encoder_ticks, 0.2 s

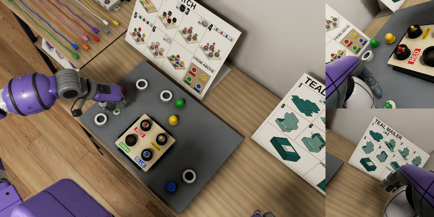R joints 144 52 -73 113 -97 98 -122, 500 -180 269, 0 0 -100, 100 0 0, 96, tips 15 -12 123, 21 106 124, 4 106 125, -13 107 122. L joints 105 88 -69 111 91 -56 -1, 488 361 62, 0 0 -100, -91 40 0, 15, tips 15 -26 124, 15 -68 125, 6 -43 74, -10 -40 66. Torso joints 330. Base. Camera 350 -79 987, 26 33 -91, 77 -63 0
3687,2644,1223,3330,942,3162,663,96,15,-12,123,21,106,124,4,106,125,-13,107,122,3241,3050,1261,3315,3082,1414,2038,15,15,-26,124,15,-68,125,6,-43,74,-10,-40,66,330,0,0,2048

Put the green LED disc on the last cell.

3686,2644,1222,3330,942,3162,663,96,15,-12,123,21,106,124,4,106,125,-13,107,122,3242,3048,1262,3314,3081,1412,2039,15,15,-26,124,15,-68,125,6,-43,74,-10,-40,65,330,0,0,2048
